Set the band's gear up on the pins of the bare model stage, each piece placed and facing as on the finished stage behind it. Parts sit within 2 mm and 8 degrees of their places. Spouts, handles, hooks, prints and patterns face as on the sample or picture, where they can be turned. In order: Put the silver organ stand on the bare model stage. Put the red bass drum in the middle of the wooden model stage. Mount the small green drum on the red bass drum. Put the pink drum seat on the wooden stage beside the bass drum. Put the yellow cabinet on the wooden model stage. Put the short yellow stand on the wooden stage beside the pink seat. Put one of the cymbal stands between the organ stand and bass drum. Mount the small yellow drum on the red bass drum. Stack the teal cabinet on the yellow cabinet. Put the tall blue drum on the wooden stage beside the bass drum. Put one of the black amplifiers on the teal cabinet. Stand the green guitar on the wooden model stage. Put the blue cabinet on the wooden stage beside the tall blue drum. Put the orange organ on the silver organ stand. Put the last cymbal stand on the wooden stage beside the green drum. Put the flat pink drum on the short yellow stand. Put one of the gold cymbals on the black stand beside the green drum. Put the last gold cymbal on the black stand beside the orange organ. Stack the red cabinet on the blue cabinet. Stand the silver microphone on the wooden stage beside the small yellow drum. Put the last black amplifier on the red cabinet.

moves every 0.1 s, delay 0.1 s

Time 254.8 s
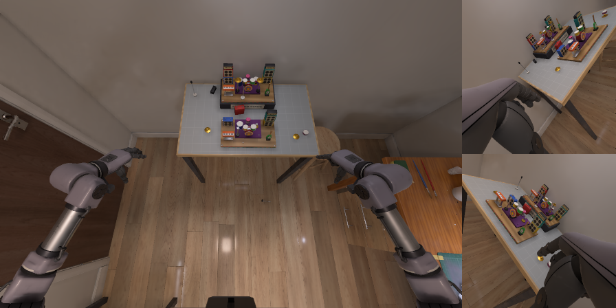C569 R596669302500600500464500593071t515488623i526604625m505544575r489540566l473537559e618621199 L400668303500600500462500407096t515512623i526395624m505394625r484394622l460398603e376621201 E500569

R500516500e500516500 L500516500e500516500
R500520500e500520500 L500520500e501520500
R500522500e499522500 L500522500e501522500
R500524500e497524500 L500524500e503524500
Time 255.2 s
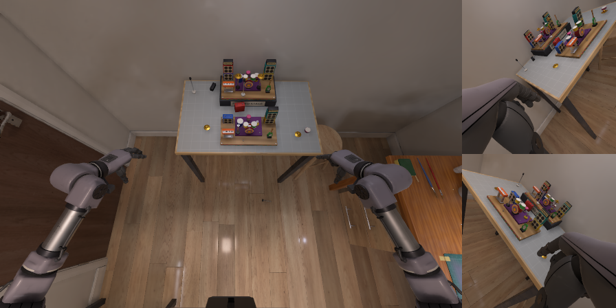C569 R597668301500600500464500593071t515488623i526604625m505544575r489540566l473537559e619620199 L401668302500600500462500407096t515512623i526395624m505394625r484394622l460398603e378620200 E500569

R500525500e496525500 L500525500e504525500
R500524500e497524500 L500524500e503524500
R500521500e500521500 L500520500e500521500
R500520500e501520500 L500519500e499520500
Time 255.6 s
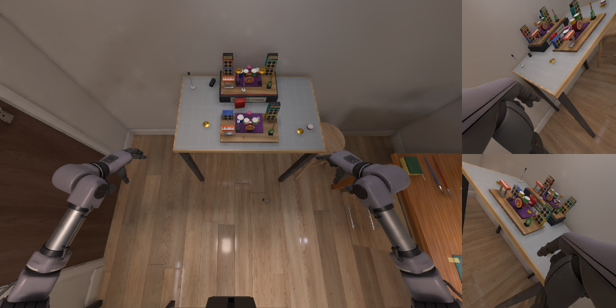C569 R596672301500600500462500593071t515488623i526604625m505544575r489540566l473537559e618624198 L400672299500600500463500407096t515512623i526395624m505394625r484394622l460398603e379624196 E500569

R500520500e501520500 L500520500e499521500
R500520500e500521500 L500521500e500522500
R500521500e499522500 L500522500e501522500
R500521500e500521500 L500521500e500521500
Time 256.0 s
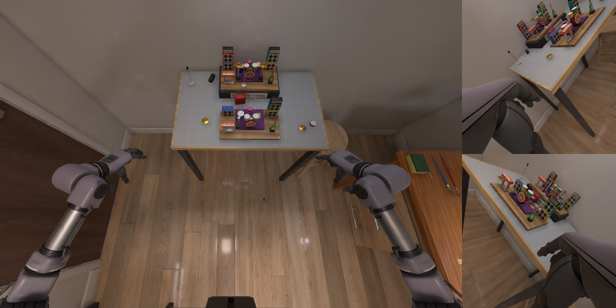C569 R598673299500600500463500593071t515488623i526604625m505544575r489540566l473537559e619625197 L402673300500600500462500407096t515512623i526395624m505394625r484394622l460398603e379624198 E500569

R500520500e501520500 L500519500e499520500
R500520500e500520500 L500520500e500520500
R500520500e500521500 L500521500e501521500
R500520500e500521500 L500521500e500521500
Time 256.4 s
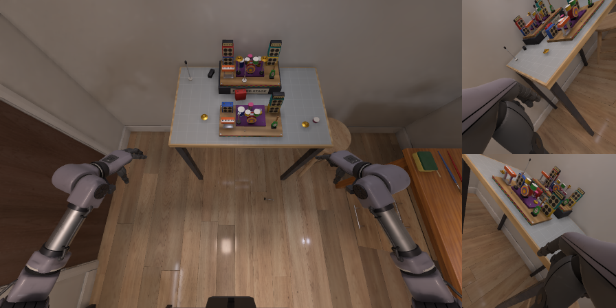C569 R598671300500600500463500593071t515488623i526604625m505544575r489540566l473537559e620623197 L402671299500600500463500407096t515512623i526395624m505394625r484394622l460398603e380622196 E500569

R500519500e501520500 L500519500e499519500
R500520500e501520500 L500519500e499519500
R500522500e499522500 L500522500e501522500
R500522500e499522500 L500522500e501522500
